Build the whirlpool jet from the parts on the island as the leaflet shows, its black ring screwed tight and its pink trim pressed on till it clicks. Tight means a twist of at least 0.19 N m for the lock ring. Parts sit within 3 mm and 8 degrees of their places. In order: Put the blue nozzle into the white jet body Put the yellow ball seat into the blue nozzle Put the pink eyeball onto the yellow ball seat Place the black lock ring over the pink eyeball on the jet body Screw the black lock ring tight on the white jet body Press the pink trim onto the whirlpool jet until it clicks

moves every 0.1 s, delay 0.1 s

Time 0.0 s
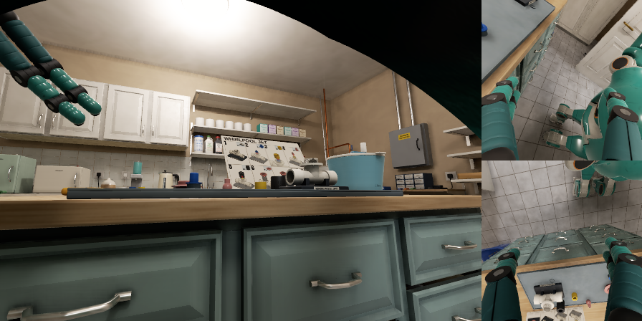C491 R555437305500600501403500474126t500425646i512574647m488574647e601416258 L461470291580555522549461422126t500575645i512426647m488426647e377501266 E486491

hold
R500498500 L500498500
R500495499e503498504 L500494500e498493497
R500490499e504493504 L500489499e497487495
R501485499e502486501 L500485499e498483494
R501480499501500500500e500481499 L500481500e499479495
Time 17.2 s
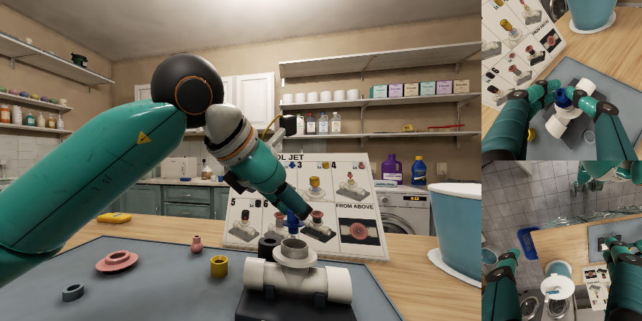C501 R587442253501600501406500533126t500425646i512574647m488574647e591417185 L520523331560563549541529414009t500513645i512490645m488484647e427530291 E520501

hold
hold
hold
L498506500502500501500
L497511499503500502500
L498513499502500502500
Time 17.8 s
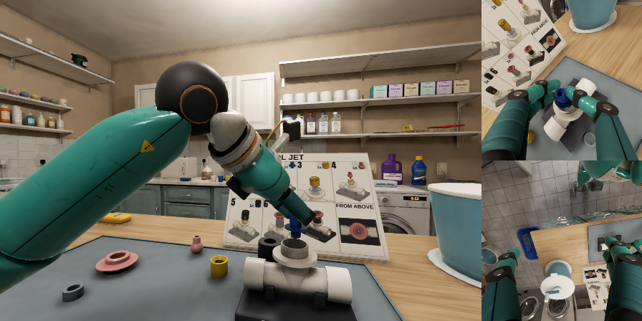C501 R587441253500600501406500533126t500425646i512574647m488574647e592417185 L520525331559563551541532414009t500513645i512490645m488484647e426531290 E520501

L500510500
L500508500
L500506500
L500504500
hold
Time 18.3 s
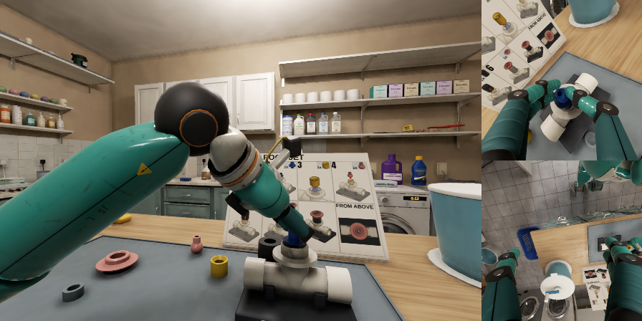C501 R587441253500600501406500533126t500425646i512574647m488574647e592417184 L520529331558563551540532414009t500513645i512490645m488484647e425533289 E520501

hold
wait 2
L501500501499500500500
L501502501
L500503500e502504498
L500504500
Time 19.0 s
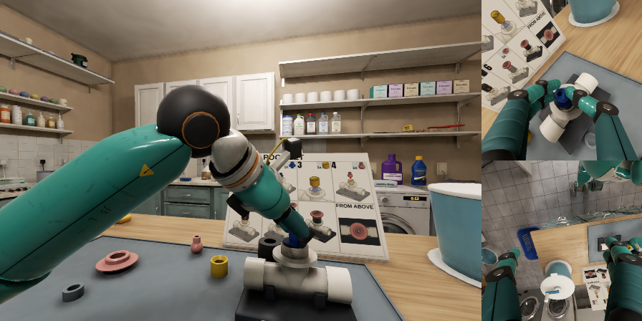C501 R587441253501600501406500533126t500425646i512574647m488574647e592417185 L520530331558563551540532414009t500513645i512490645m488484647e425533289 E520501

L500504500
L500503500
L500503500
L500503500
hold
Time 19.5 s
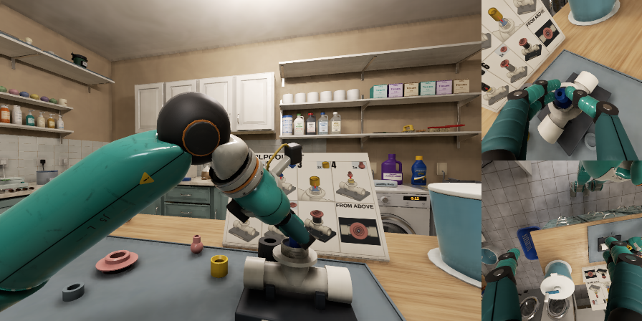C501 R587441253500600501406500533126t500425646i512574647m488574647e592417185 L521532331558563551540532414009t500513645i512490645m488484647e425534288 E520501

hold
hold
L500499500t500498500m500504499
Lt500499500m500501500
L500499500t500501500i500498500m500498500
Lt500503499i500497500m500497500
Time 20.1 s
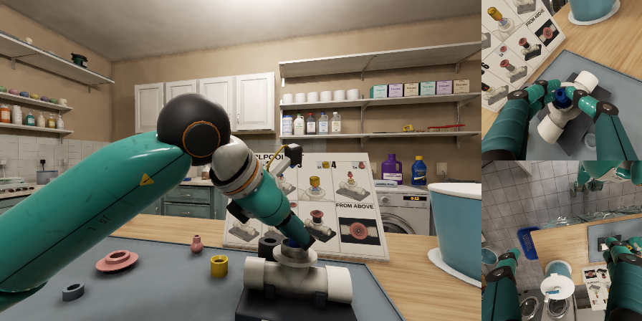C501 R587441253500600501406500533126t500425646i512574647m488574647e592417185 L520531331558563551540532414010t500514646i512490645m488483647e425534288 E520501

L500499500t500504499i500495500m500496499
L499498500t500509500i500490501m500493500
L497493498t500516501i500482502m500485500
L494487496t500516500i500482501m500487500
L488479497t500511500i500487501
